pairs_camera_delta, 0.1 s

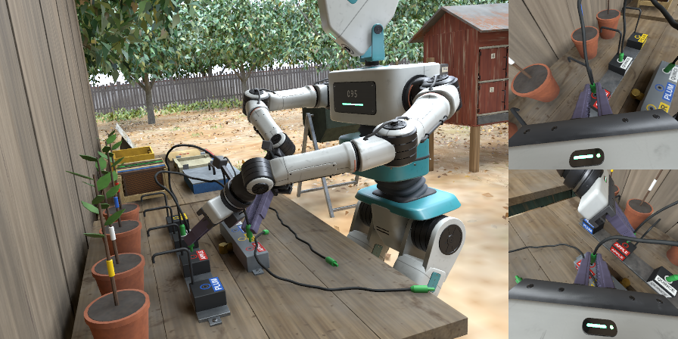R -10 143 1024, -34 80 -49, -85 -4 52, 13. L -148 163 993, -60 58 55, 52 -24 82, 13. Base. Camera 1266, -9 -97 -23

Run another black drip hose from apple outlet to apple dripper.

R: position x=-1 y=+6 z=+0 grip=-13 | L: position x=+1 y=+0 z=+0 grip=-13 | base forward=+0 left=+0 turn_left=+0.0
